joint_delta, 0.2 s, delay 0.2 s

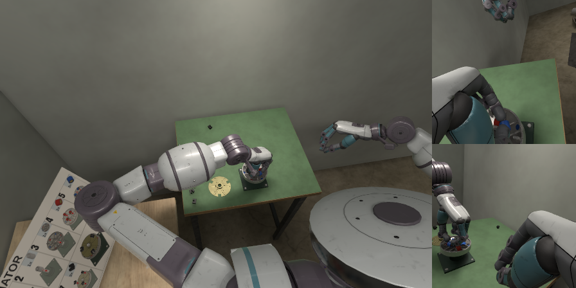R joints 50 76 -22 126 108 -46 -3, 564 -222 185, -8 50 -86, 75 60 28, 0, tips 20 51 152, 30 65 155, 5 64 154. L joints 105 54 -86 129 75 -53 22, 544 36 85, -12 -7 -99, -54 84 1, 0, tips 24 -42 134, 27 -71 136, 9 -55 83. Torso joints 429. Base. Camera 45 285 1029, 58 -8 -81, -13 -99 0

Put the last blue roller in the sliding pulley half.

Rt501503499i500497499m501499499 L496500499498496503498499t501497498i501502498m500500500 B500500500
